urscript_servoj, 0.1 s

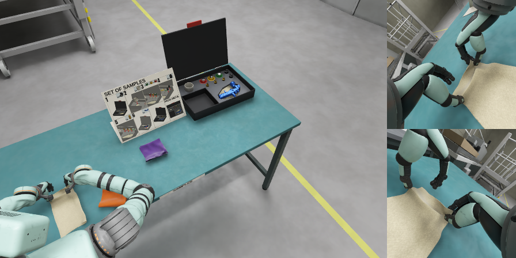R joints 37 34 -39 93 55 -62 52, 534 -92 13, -1 29 -96, 95 29 8, 0, tips 14 38 102, 19 46 105, 3 44 103. L joints 69 30 -75 92 56 -74 92, 520 -8 41, -1 -5 -100, -96 27 -1, 40, tips 12 -13 104, 18 -66 105, 4 -65 105. Torso joints 284. Base. Camera -341 -273 1180, 57 -34 -75, -51 -86 0
servoj([0.6503, 0.5875, -0.6786, 1.6297, 0.9580, -1.0871, 0.9085]) # right
rq_move(255) # right
set_thumb([0.014, 0.038, 0.102]) # right
set_index([0.019, 0.046, 0.105]) # right
set_middle([0.003, 0.044, 0.103]) # right
servoj([1.2112, 0.5309, -1.3155, 1.6033, 0.9830, -1.2918, 1.6006]) # left
rq_move(129) # left
set_thumb([0.012, -0.013, 0.104]) # left
set_index([0.018, -0.066, 0.105]) # left
set_middle([0.004, -0.065, 0.105]) # left
set_torso([0.284])
set_base([0.000, 0.000, 0.0000])

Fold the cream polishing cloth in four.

servoj([0.6488, 0.5868, -0.6796, 1.6263, 0.9571, -1.0848, 0.9067]) # right
set_thumb([0.015, 0.049, 0.097]) # right
set_index([0.017, 0.036, 0.100]) # right
set_middle([0.003, 0.042, 0.102]) # right
servoj([1.2099, 0.5270, -1.3164, 1.5993, 0.9804, -1.2902, 1.6005]) # left
rq_move(122) # left
set_thumb([0.012, -0.011, 0.104]) # left
set_index([0.018, -0.067, 0.105]) # left
set_middle([0.004, -0.067, 0.105]) # left
set_base([0.000, 0.000, 0.0002])
